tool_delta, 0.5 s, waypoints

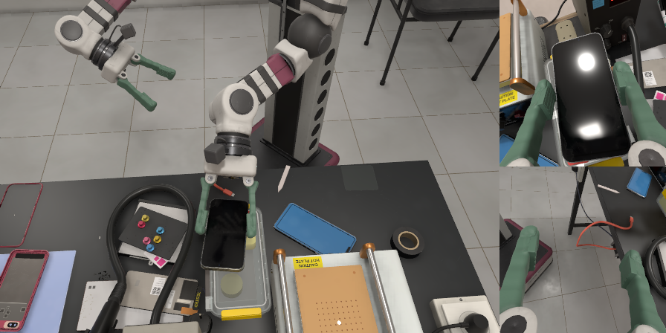R -203 624 703, 83 51 -23, -27 0 -96, 95. L -39 605 337, -7 53 -84, -100 -3 6, 69. Camera 755, 0 79 61, 100 0 0

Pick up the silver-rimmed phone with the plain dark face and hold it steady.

R500500500 L506543473456529523491
